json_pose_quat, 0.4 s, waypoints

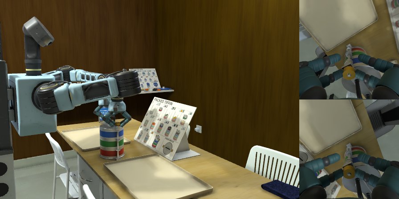R 413 -68 176, 0 0 -100, -85 52 0, 32, tips 19 -24 110, 19 24 109, -19 18 108, -19 -18 108. L 439 118 175, 0 0 -100, 84 -54 0, 32, tips 19 24 110, 19 -23 110, -19 -18 108, -19 18 107. Base. Camera -167 -1255 524, 54 83 -16, 84 -54 1
{"right": {"position": [0.413, -0.068, 0.176], "rotation": [0.001, -0.489, 0.872, 0.001], "gripper": 0.032, "thumb": [0.019, -0.024, 0.110], "index": [0.019, 0.024, 0.109], "middle": [-0.019, 0.018, 0.108], "ring": [-0.019, -0.018, 0.108]}, "left": {"position": [0.439, 0.118, 0.175], "rotation": [0.000, -0.878, -0.479, -0.001], "gripper": 0.032, "thumb": [0.019, 0.024, 0.110], "index": [0.019, -0.023, 0.110], "middle": [-0.019, -0.018, 0.108], "ring": [-0.019, 0.018, 0.107]}, "base": [0.000, 0.000, 0.000]}

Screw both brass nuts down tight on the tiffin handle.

{"right": {"position": [0.415, -0.070, 0.176], "rotation": [0.003, -0.547, 0.837, 0.000], "gripper": 0.035, "thumb": [0.019, -0.026, 0.110], "index": [0.019, 0.026, 0.110], "middle": [-0.019, 0.013, 0.102], "ring": [-0.019, -0.012, 0.102]}, "left": {"position": [0.437, 0.119, 0.175], "rotation": [0.001, -0.843, -0.538, 0.000], "gripper": 0.035, "thumb": [0.019, 0.026, 0.110], "index": [0.019, -0.025, 0.110], "middle": [-0.019, -0.012, 0.102], "ring": [-0.019, 0.014, 0.103]}}
